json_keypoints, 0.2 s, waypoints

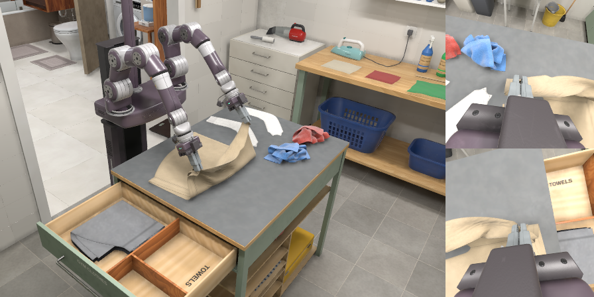R 551 -209 979, 49 0 -87, -1 -100 0, 6. L 542 157 1054, 67 -1 -74, -2 -100 -1, 5. Base. Camera 1418 -1252 1911, -50 69 -52, 80 60 4
{"right": {"points": [492.6, -208.6, 1083.6, 551.6, -196.3, 979.0, 551.3, -222.0, 979.0]}, "left": {"points": [461.2, 157.9, 1142.7, 541.4, 144.2, 1053.7, 541.9, 169.6, 1053.9]}, "base": [0.0, 0.0, 0.000]}

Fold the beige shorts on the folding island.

{"right": {"points": [491.2, -209.2, 1084.0, 550.3, -196.1, 979.5, 550.0, -223.4, 979.4]}, "left": {"points": [459.8, 157.9, 1143.3, 540.1, 143.4, 1054.3, 540.7, 170.3, 1054.5]}, "base": [-52.6, 1.1, 0.002]}
